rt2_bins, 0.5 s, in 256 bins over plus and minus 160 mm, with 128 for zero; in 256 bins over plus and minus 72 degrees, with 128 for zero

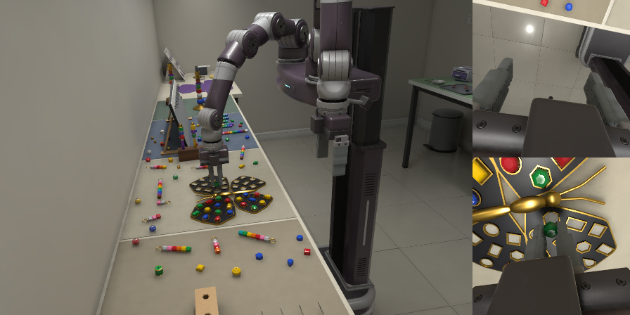R 422 142 45, -1 -1 -100, 100 -4 -1, 16. L 163 492 240, 0 0 -100, 0 -100 0, 94. Base. Camera 470 1239 599, -10 -91 -40, -99 14 -6

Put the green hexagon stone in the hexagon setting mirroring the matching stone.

0 128 128 122 128 128 129 255 128 128 128 128 128 128 0 128 128 128
